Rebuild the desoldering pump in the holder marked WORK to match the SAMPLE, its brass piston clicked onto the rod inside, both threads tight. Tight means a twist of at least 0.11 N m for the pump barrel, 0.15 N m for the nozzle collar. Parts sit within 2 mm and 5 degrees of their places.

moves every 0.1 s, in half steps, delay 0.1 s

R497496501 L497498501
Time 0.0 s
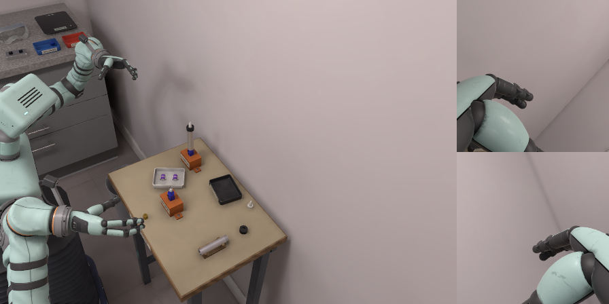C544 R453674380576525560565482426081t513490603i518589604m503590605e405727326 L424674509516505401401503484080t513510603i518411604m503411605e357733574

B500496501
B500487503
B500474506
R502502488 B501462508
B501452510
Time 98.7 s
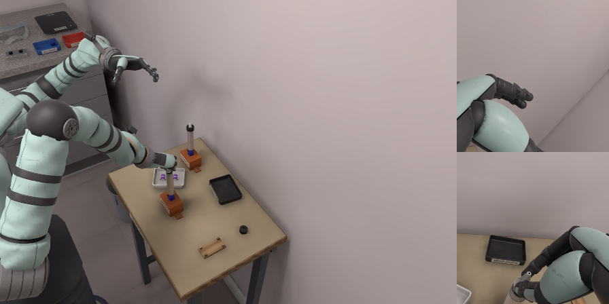C544 R465721457502591542600500496000t513531604i514548605m506537553e420626395 L447646465525504403403503475080t513510603i518411604m503411605e362696519

R502498497
R505498496
hold
hold
Rt502510497i501490497m500501499
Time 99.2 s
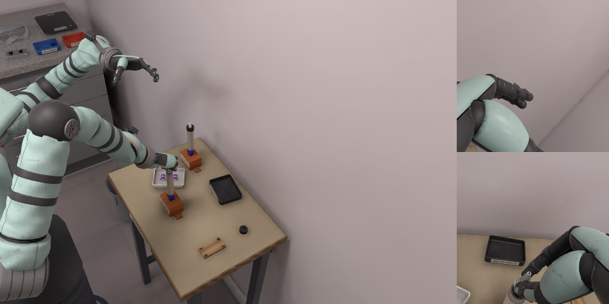C544 R466721457502591542600500496000t513531604i514548605m506537553e421626395 L448646465525504403403503475080t513510603i518411604m503411605e362696519

Rt501504499i500495499
Rt500499500i501500500m500499500
Ri501501500m500499501
Rt500498500i500502500
Rt500498500i499502500
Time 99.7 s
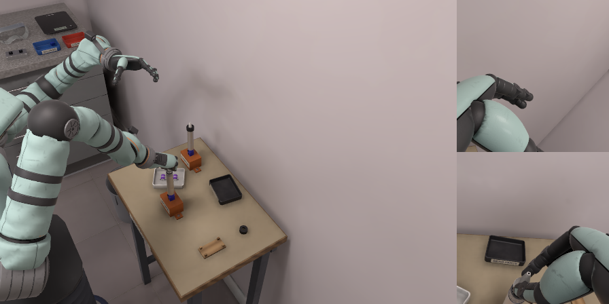C544 R466721457502591542600500496002t513529605i514550606m506537553e421626395 L448646465525504403403503475080t513510603i518411604m503411605e362696519

Rt500496500i499504500
Rt500494500i499506500m500499503
Rm500500506
Rm500500505
hold
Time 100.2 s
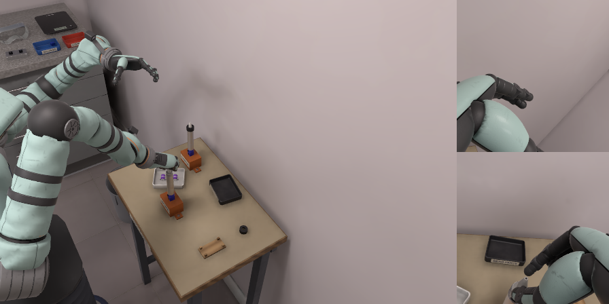C544 R466721457502591542600500496011t513523605i513556606m506536557e421626395 L447646465525504403403503475080t513510603i518411604m503411605e362696519

Rm500500502
Ri500500499
Rm500500502
hold
Rm499500502
R500496496
R500482488e519492483
R501462478499498497500e529478461
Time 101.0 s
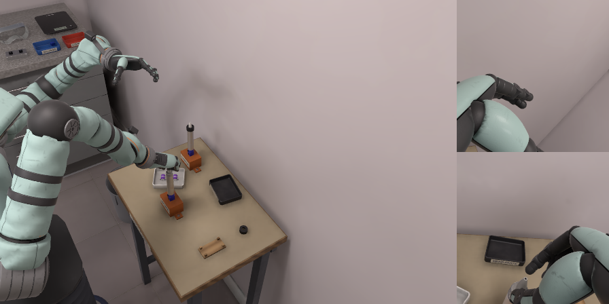C544 R466720457502591542600500496012t513522605i513557605m505536562e421626394 L447646465525504403403503475080t513510603i518411604m503411605e362696519

R507456454497492494500e540470440
R512458429493488487500e557470417
R520462415493486484500e572480403
R529468411491482483500e581492392
R549478424490482481500e592516396
